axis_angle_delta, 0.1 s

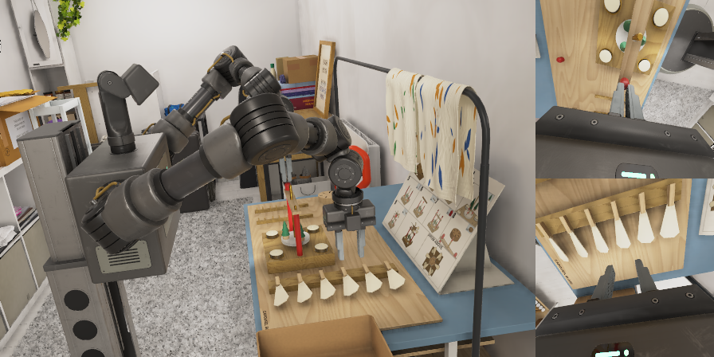R 568 -203 881, 0 0 -100, 100 0 0, 36. L 468 145 967, 0 -1 -100, -100 -1 0, 5. Base. Camera 349 -1137 1407, 5 95 -32, 99 -8 -11

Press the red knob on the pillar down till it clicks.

right position: 0.0 0.0 0.0
left position: 0.0 0.0 0.0; rotation: 0.84 0.50 0.23 0.1; gripper: 0.0
base: 0.0 0.0 0.0
